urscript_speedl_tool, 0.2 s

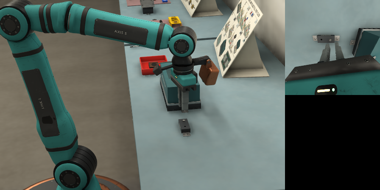R 100 708 1380, -1 100 0, -30 0 95, 17. Base. Camera 782, -2 43 90, 100 5 0

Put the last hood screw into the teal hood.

speedl(in_tool([0.012, -0.024, 0.035, 0.00, 0.00, -0.02]), a=5)
rq_move(215)
set_base([0.000, 0.000, 0.00])
